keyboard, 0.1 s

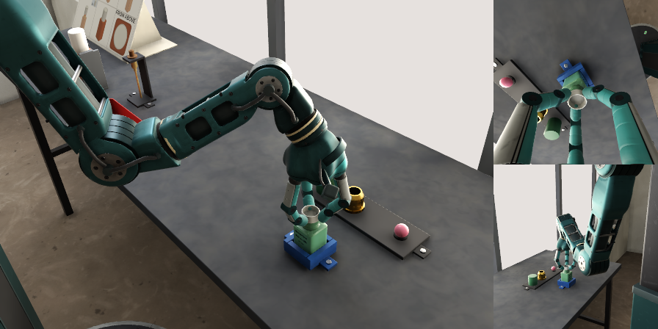R 74 571 614, -1 100 0, -92 -2 39, 23, tips 0 -17 151, 18 11 151, -19 11 151. Base. Camera 667, -4 60 80, 100 6 0

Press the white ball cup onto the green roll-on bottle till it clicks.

> f5 x15 index 0 1 0
